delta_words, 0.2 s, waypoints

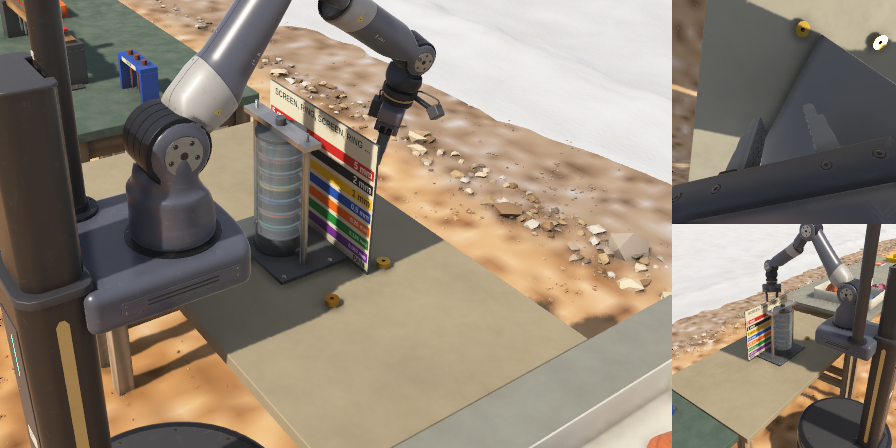R 125 740 1464, -21 98 6, -22 1 -97, 46. Base. Camera 975, 3 53 85, 100 -5 0

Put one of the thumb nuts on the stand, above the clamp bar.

R right 10 down 50 near 20 ccw 7 tipleft 2 B500500500
